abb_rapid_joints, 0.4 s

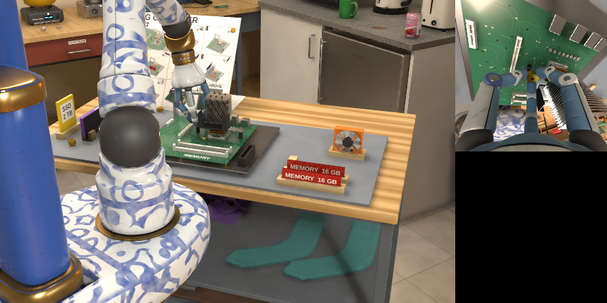R joints -51 34 -21 95 2 56 112, 466 245 74, 4 -18 -98, 18 -97 19, 17, tips 0 -15 145, 15 9 147, -13 9 147. Torso joints 568. Base. Camera -520 -761 638, 67 61 -43, 67 -74 -2
MoveAbsJ [-51.3,34.5,-20.6,94.8,1.8,56.4,111.8], vmax, fine, tool0;
g_MoveTo 16.5;
Set_thumb [0.0,-14.9,145.4];
Set_index [15.4,9.3,147.1];
Set_middle [-13.2,8.8,147.0];
Set_torso [567.8];
Set_base [0.0,0.0,0.0];

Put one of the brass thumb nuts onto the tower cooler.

MoveAbsJ [-51.3,34.6,-20.6,94.8,1.8,56.4,111.8], vmax, fine, tool0;
g_MoveTo 24.7;
Set_thumb [0.0,-18.7,145.6];
Set_index [18.4,11.1,147.0];
Set_middle [-17.4,11.5,146.6];
Set_base [-0.1,0.1,0.0];
